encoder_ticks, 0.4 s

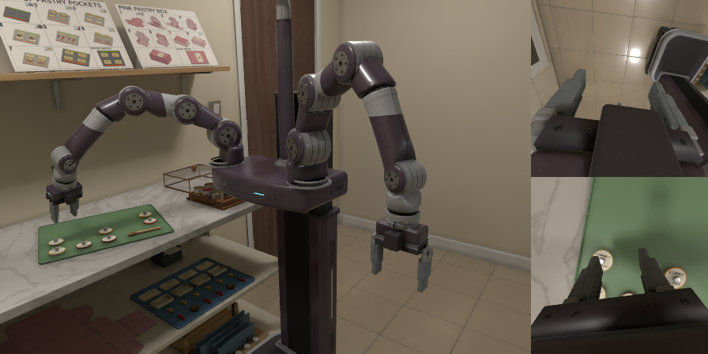R joints 23 53 10 70 -35 40 -96, 535 -480 98, 4 -41 -91, -99 -14 2, 53. L joints 72 20 32 100 0 27 -72, 174 528 97, 0 0 -100, 0 -100 0, 94. Torso joints 765. Base. Camera 885 858 542, -67 -69 -27, -71 71 -4
2312,2655,2166,2840,1652,2500,957,53,2862,2278,2418,3186,2048,2359,1234,94,765,0,0,2048

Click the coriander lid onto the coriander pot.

2298,2773,2117,2710,1690,2535,898,53,2864,2278,2418,3186,2049,2359,1231,94,765,0,0,2048
